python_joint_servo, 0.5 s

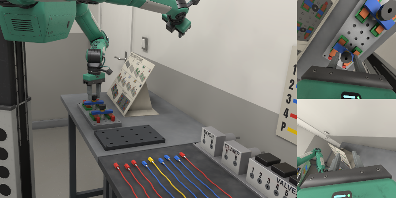R joints 94 32 -99 90 -35 39 -28, 629 41 449, -3 88 -48, 83 -25 -51, 40. L joints 12 51 -72 136 26 -89 48, 226 193 82, -1 0 -100, -48 -88 0, 46. Torso joints 916. Base. Camera 727 -1286 549, -14 95 -29, 98 16 6
right.servo_j([1.639, 0.551, -1.731, 1.572, -0.611, 0.675, -0.482])
right.gripper.move(0.040)
left.servo_j([0.208, 0.893, -1.252, 2.368, 0.455, -1.554, 0.843])
left.gripper.move(0.046)
torso.move(0.916)
base.move(0.000, 0.000, 0.000)

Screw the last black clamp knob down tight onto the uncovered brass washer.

right.servo_j([1.637, 0.550, -1.731, 1.570, -0.610, 0.676, -0.483])
left.servo_j([0.012, 0.835, -1.034, 2.365, 0.403, -1.611, 1.569])
left.gripper.move(0.024)
